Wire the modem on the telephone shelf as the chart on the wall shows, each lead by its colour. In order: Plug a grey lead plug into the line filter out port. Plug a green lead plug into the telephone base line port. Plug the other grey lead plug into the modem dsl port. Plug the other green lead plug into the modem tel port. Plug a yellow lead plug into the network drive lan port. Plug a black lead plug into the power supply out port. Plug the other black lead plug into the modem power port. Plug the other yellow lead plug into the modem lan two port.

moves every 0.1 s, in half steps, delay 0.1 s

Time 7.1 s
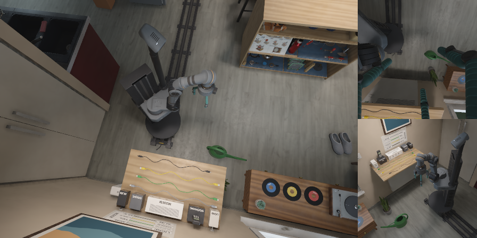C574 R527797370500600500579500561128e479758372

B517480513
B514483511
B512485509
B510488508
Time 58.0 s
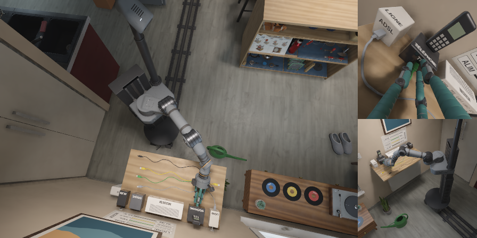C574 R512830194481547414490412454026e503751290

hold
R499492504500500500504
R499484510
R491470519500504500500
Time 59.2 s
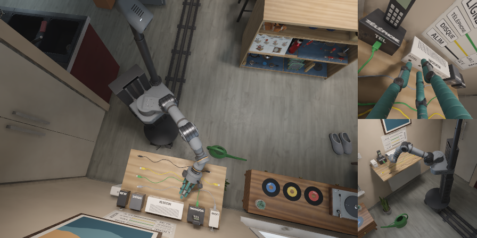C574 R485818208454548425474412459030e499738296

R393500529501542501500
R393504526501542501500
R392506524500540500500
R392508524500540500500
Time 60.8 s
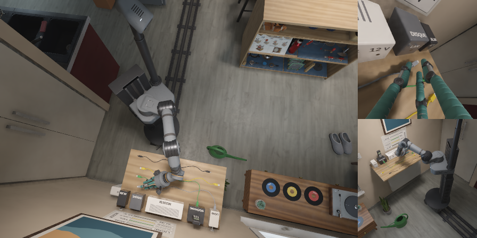C574 R419830220417549473453413486030e474746275

hold
hold
hold
R499500499500502500500
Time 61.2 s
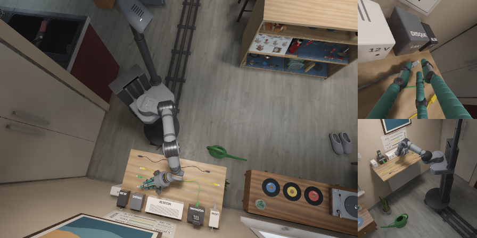C574 R419831220417549473453413486030e474747275

R496502499500506500500
R494502497500510500500
R493500496500512500500
R490500496500516500500
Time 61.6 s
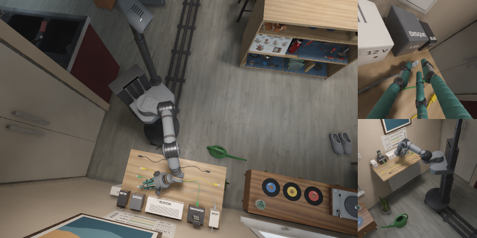C574 R418831220416549477452413488030e474748274

R489500495501518499500
R489502495501520499500
R487504496500520500500
R487504496500518500500
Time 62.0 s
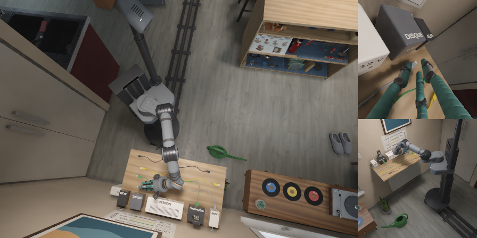C574 R416831219414550490450413495030e472752269

R487502496500516500500
R487504496500514500500
R487506496500512500500
R489514498500510500500
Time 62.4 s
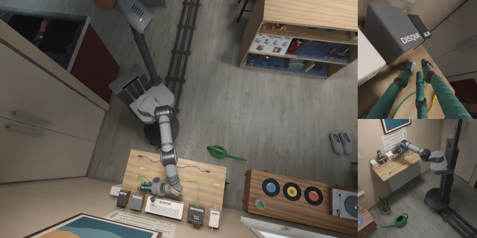C574 R413832218413550500450413500030e470757264

R493518499500506500500
R496520499
R499516499
R500512500500500500500
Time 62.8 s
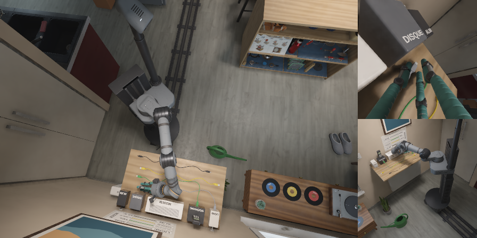C574 R412836218414550504450413502030e468762261

R500508500500500500470
R500508500
R500508500
hold
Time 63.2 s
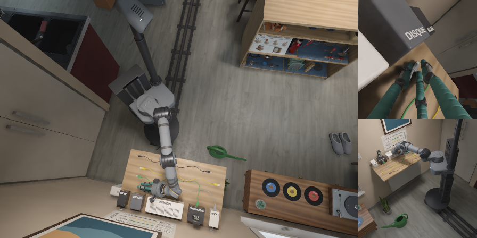C574 R412837218413550504450413502023e468764261

hold
hold
hold
hold
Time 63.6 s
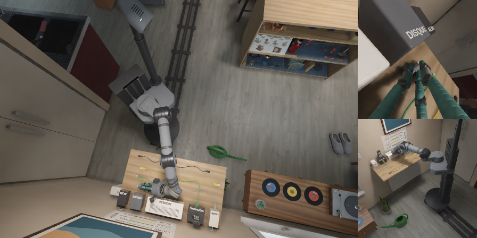C574 R412838218413550504450413502018e468764260

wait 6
R500492500
R501482499500498500500
R503464500500492500500
R507450501500486500500
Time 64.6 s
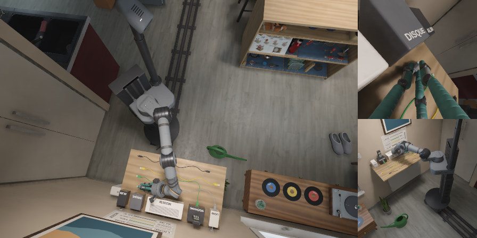C574 R412836218414550503450413502018e468762261

R513442504500478500500
R517442502500472500500
R518446501501468501500e514436558
R521450501501466501500
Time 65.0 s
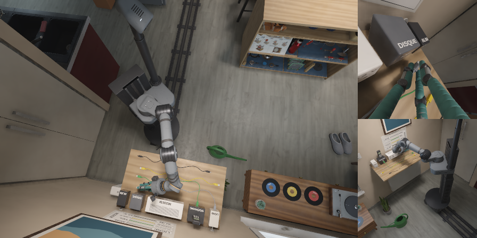C574 R414825218414550489450414494018e470748269

R526454502501464501500
R528456502500464500500
R530462501500464500500
R533464500500464500500
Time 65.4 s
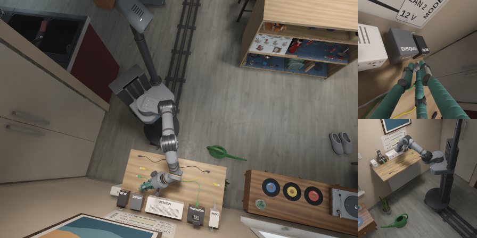C574 R419815218420550467454413481018e472734283

R535466500500464500500
R540468502500464500500
R545472502500464500500
R551472499499464501500
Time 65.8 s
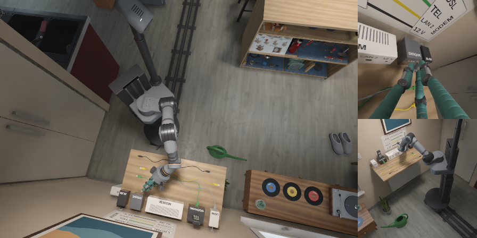C574 R427807218432550446461413469018e472724295

R558476497501464501500
R562480498501464501500
R569486497500462500500
R578494493499462499500
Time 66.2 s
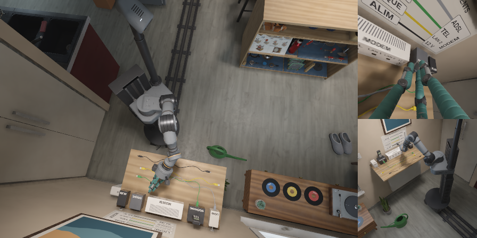C574 R439802218449550430471413459018e472718305

R587508489500464500500
R594522485500466500500
R596540480500470500500
R590554480500476500500
